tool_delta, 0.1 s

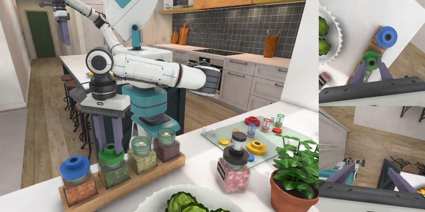R -556 92 1189, 0 100 0, -57 0 82, 128. L -147 338 481, 0 100 0, -96 0 29, 42. Base. Camera 500, 0 39 92, 100 0 0

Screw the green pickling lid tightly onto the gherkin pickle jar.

R500499500 L501499502500500530490
